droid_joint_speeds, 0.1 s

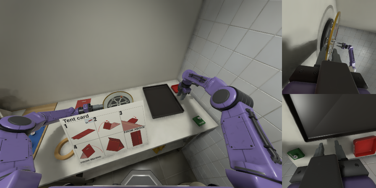R joints 104 17 21 41 -5 -78 -81, 665 -331 87, 0 0 -100, 97 23 0, 38. L joints 88 50 33 62 66 -78 -26, 584 322 47, 43 -87 -23, 10 -21 97, 24. Torso joints 804. Base. Head 0 46. Camera 131 1 671, 70 0 -72, 0 -100 0

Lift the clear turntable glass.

[0.01, 0.00, 0.00, 0.01, 0.00, 0.00, 0.00, 0.60, -0.05, -0.12, 0.05, 0.01, 0.03, 0.14, -0.09, 0.74, 0.000, 0.000, 0.000, 0.00, 0.00, 0.00]
